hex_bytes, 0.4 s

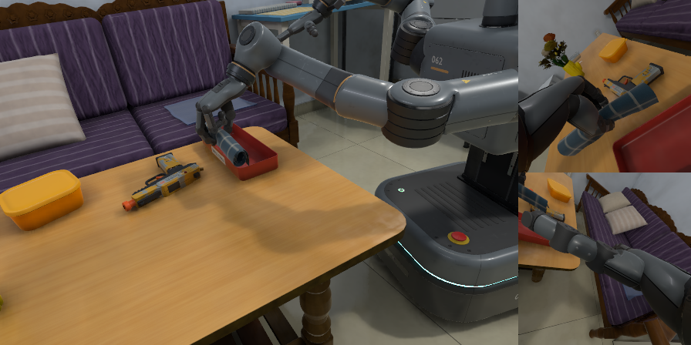R 103 215 1066, -9 100 0, -99 -9 11, 96, tips 125 9 36, 33 143 96, 6 153 101, -22 144 97. L -132 296 697, -8 100 -4, 89 9 44, 17, tips 17 -27 124, 25 -61 125, 6 -60 124, -14 -42 56. Base. Camera 862, -6 50 86, 99 11 0

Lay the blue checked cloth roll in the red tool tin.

800800800800800800000800800800800800800800800800800800800B7CB437BD8667FF7C8FAC800800800800800800800800800800800800800800800
